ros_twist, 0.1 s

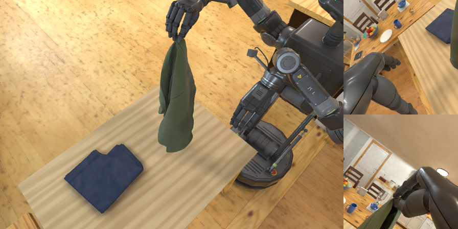R 577 -300 1451, 74 20 -64, 62 17 77, 0, tips 16 37 124, 22 51 126, 4 47 126, -12 47 122, -27 49 110. L 502 -42 1231, 0 0 -100, -100 0 0, 96, tips 15 12 123, 21 -106 124, 4 -106 125, -13 -107 122, -28 -104 102. Base. Camera 1005 124 1965, -36 -39 -85, -72 69 -1

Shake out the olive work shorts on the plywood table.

right_twist: {linear: {x: 0.004, y: 0.003, z: -0.010}, angular: {x: 0.00, y: 0.00, z: 0.00}}
right_gripper: {position: 0.000}
right_thumb: {thumb_x: 0.000, thumb_y: 0.000, thumb_z: 0.000}
right_index: {index_x: 0.000, index_y: 0.000, index_z: 0.000}
right_middle: {middle_x: 0.000, middle_y: 0.000, middle_z: 0.000}
right_ring: {ring_x: 0.000, ring_y: 0.000, ring_z: 0.000}
right_little: {little_x: 0.000, little_y: 0.000, little_z: 0.000}
left_twist: {linear: {x: 0.001, y: 0.001, z: -0.008}, angular: {x: 0.01, y: 0.03, z: 0.00}}
left_gripper: {position: 0.096}
left_thumb: {thumb_x: 0.000, thumb_y: 0.000, thumb_z: 0.000}
left_index: {index_x: 0.000, index_y: 0.000, index_z: 0.000}
left_middle: {middle_x: 0.000, middle_y: 0.000, middle_z: 0.000}
left_ring: {ring_x: 0.000, ring_y: 0.000, ring_z: 0.000}
left_little: {little_x: 0.000, little_y: 0.000, little_z: 0.000}
cmd_vel: {linear: {x: 0.000, y: 0.000}, angular: {z: 0.00}}
